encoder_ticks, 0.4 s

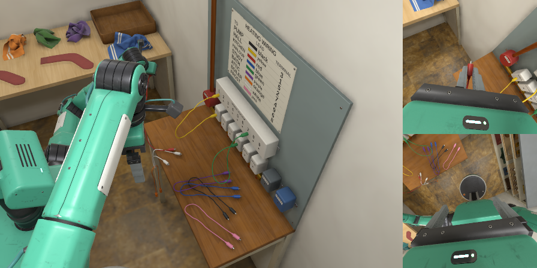R joints 160 13 -103 80 -24 107 -111, 348 5 1533, 0 0 -100, 0 -100 0, 110. L joints -23 68 59 109 42 -106 48, 376 767 1177, 25 57 -79, 91 -41 -1, 13. Torso joints 690. Base. Camera 417 -467 2110, 10 66 -74, 99 -16 -1
3865,2195,873,2953,1779,3262,782,110,1787,2817,2716,3291,2529,839,2597,13,690,0,0,2048

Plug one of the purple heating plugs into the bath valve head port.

3865,2195,873,2953,1779,3262,782,110,1787,2817,2716,3291,2529,839,2598,0,690,0,0,2048
